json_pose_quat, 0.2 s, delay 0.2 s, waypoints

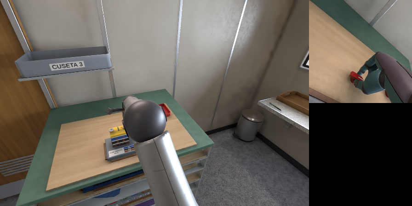R 711 46 41, 0 0 -100, 100 0 0, 3, tips 15 34 125, 16 58 126, 7 45 63, -10 43 56, -22 42 51. Base. Camera 26 124 625, 78 -29 -55, -34 -94 0
{"arm": {"position": [0.711, 0.046, 0.041], "rotation": [0.001, -0.706, -0.708, 0.001], "gripper": 0.003, "thumb": [0.015, 0.034, 0.125], "index": [0.016, 0.058, 0.126], "middle": [0.007, 0.045, 0.063], "ring": [-0.010, 0.043, 0.056], "little": [-0.022, 0.042, 0.051]}, "base": [0.000, 0.000, 0.000]}

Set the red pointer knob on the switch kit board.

{"arm": {"position": [0.711, 0.046, 0.040], "gripper": 0.022, "thumb": [0.015, 0.020, 0.124], "index": [0.015, 0.073, 0.125], "middle": [0.007, 0.044, 0.066], "ring": [-0.010, 0.041, 0.060], "little": [-0.022, 0.040, 0.054]}, "base": [0.000, 0.001, 0.000]}
